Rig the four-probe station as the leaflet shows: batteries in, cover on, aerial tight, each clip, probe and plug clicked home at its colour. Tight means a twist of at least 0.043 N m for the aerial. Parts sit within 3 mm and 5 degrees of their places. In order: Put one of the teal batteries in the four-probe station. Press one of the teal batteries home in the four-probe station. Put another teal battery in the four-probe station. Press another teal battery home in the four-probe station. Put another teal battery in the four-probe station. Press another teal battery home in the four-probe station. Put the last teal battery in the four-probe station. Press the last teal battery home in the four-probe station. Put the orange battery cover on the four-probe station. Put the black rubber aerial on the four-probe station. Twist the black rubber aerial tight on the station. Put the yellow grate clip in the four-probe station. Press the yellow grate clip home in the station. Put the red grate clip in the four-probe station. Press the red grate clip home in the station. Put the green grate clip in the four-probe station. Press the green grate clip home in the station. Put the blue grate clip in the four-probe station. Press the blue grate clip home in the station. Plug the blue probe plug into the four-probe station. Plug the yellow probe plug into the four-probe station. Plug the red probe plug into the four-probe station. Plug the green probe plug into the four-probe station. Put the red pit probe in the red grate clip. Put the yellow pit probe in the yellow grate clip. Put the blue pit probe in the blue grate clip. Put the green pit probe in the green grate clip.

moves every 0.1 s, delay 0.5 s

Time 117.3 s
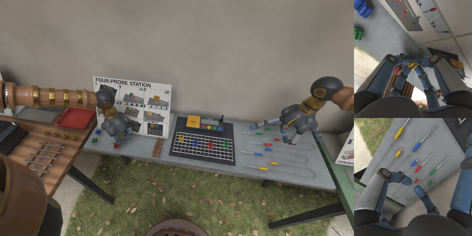C550 R628658357500600500521500598015t500482663i646500658m500518663r354500658e672575262 L427683372500600500513500599019t500519679i519500679m500480679r481500679e353562318

L556488492t500491495i486500493m501513493r512500493e534500537
L559494490500501500500t500490495i485500492m501515492r514500492
L560497489500501500500t500489495i484500492
L559500488i484500491e545512537
L559500489500501499500e546511534
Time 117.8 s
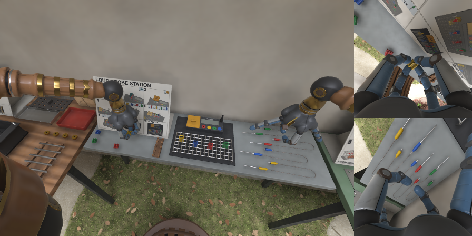C550 R628658357500600500521500598015t500482663i646500658m500518663r354500658e672575263 L445671371500600500513500599019t500519679i519500679m500480679r481500679e361557327

L559501492m500516492e549512532
L558503497t500491495i486500493m500513493r512500494
L554507507500501500500t500493496i489500494m500511495r510500495
L547510514
L536509514
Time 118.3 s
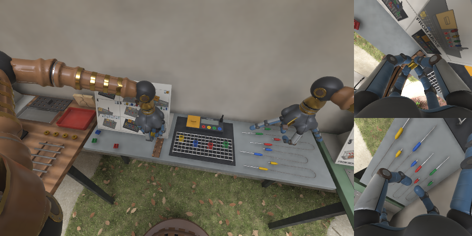C550 R627658357500600500521500598015t500482663i646500658m500518663r354500658e672574262 L478669365499600500515500599019t500518679i519500679m500480679r481500678e383561347

L523506511t500492496i487500494m500513494r511500494e524508508
L510502506t500491495i485500492m500515492r513500493e512501504
L502500501t500490494i484500491m500516491r514500492e503502501
Lt500491496i486500493m500514493r512500494e500503500
Lt500493497i489500495m500511495r510500495
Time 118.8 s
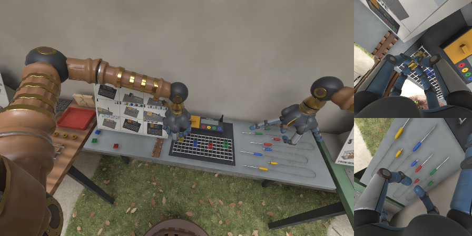C550 R627658356500600500521500598015t500482663i646500658m500518663r354500658e671575262 L505674369498600499516501599019t500518679i519500679m500480679r481500678e408569359

L498501500
L497506500500500499500t500492496i488500494
L496511500
L497510500
L498507499
